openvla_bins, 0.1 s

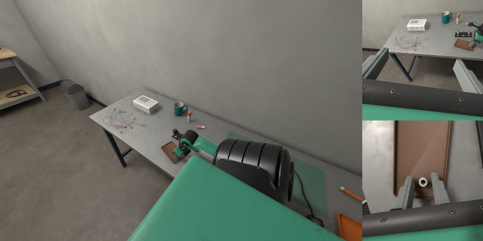R -18 204 834, -29 55 79, 63 -51 58, 29. L -442 81 246, 23 -32 92, 85 53 -3, 110. Camera 728, 0 -75 -66

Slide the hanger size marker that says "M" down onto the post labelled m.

128 128 128 130 128 128 0 128 128 128 128 128 128 255
